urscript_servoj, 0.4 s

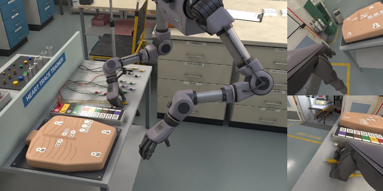R joints -10 0 94 41 -84 -46, 282 -139 -3, -43 22 -88, 61 79 -10, 6, tips 17 31 108, 22 61 108, 5 43 74, -11 40 67, -27 37 60. L joints -34 37 124 15 -50 26, 329 383 140, 0 0 -100, -100 0 0, 96, tips 15 12 123, 26 -105 124, 5 -106 125, -16 -106 122, -40 -102 103. Torso joints 616. Base. Camera 736 1254 1044, -32 -77 -56, -92 39 -1
servoj([-0.1699, 0.0072, 1.6351, 0.7188, -1.4661, -0.8057]) # right
rq_move(238) # right
set_thumb([0.017, 0.031, 0.108]) # right
set_index([0.022, 0.061, 0.108]) # right
set_middle([0.005, 0.043, 0.074]) # right
set_ring([-0.011, 0.040, 0.067]) # right
set_little([-0.027, 0.037, 0.060]) # right
servoj([-0.5997, 0.6503, 2.1653, 0.2552, -0.8729, 0.4586]) # left
rq_move(0) # left
set_thumb([0.015, 0.012, 0.123]) # left
set_index([0.026, -0.105, 0.124]) # left
set_middle([0.005, -0.106, 0.125]) # left
set_ring([-0.016, -0.106, 0.122]) # left
set_little([-0.040, -0.102, 0.103]) # left
set_torso([0.616])
set_base([0.000, 0.000, 0.0000])

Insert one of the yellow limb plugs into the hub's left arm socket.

servoj([-0.1700, 0.0060, 1.6254, 0.7141, -1.4614, -0.8084]) # right
rq_move(254) # right
set_thumb([0.016, 0.035, 0.109]) # right
set_index([0.022, 0.055, 0.110]) # right
servoj([-0.6025, 0.6551, 2.1676, 0.2548, -0.8723, 0.4634]) # left
